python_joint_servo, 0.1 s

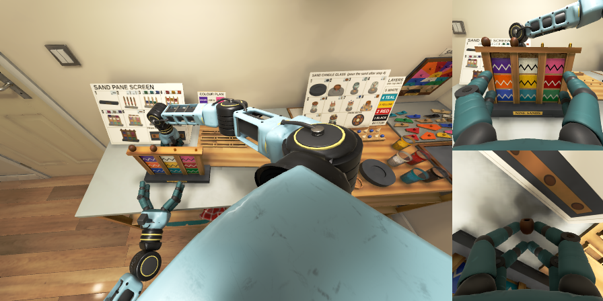R joints 63 23 -75 50 -111 76 -53, 584 -214 42, 0 1 -100, -19 -98 -1, 18, tips 18 -18 130, 19 16 131, -19 6 130, -19 -7 130. L joints 20 37 -80 106 77 32 42, 398 -54 149, 65 -75 9, -76 -66 0, 110, tips 19 63 131, 19 -63 131, -19 -63 131, -19 63 131. Torso joints 770. Base. Head -49 55. Camera 102 -54 659, 37 -43 -82, -75 -66 0
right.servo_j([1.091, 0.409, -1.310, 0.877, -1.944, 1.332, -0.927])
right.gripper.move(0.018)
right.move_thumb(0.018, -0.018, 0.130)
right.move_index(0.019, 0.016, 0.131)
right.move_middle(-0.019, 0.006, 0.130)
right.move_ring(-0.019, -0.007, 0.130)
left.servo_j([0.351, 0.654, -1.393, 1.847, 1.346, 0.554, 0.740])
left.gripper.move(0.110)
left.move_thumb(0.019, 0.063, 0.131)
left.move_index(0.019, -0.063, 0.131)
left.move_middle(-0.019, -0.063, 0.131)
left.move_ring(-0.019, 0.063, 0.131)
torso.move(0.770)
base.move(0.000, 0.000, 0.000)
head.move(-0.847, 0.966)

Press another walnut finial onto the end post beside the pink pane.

right.servo_j([1.131, 0.559, -1.289, 1.173, -1.921, 1.459, -0.800])
right.gripper.move(0.002)
right.move_thumb(0.018, -0.014, 0.129)
right.move_index(0.019, 0.010, 0.129)
right.move_middle(-0.019, 0.003, 0.128)
right.move_ring(-0.019, -0.003, 0.128)
left.servo_j([0.350, 0.654, -1.393, 1.847, 1.347, 0.553, 0.738])
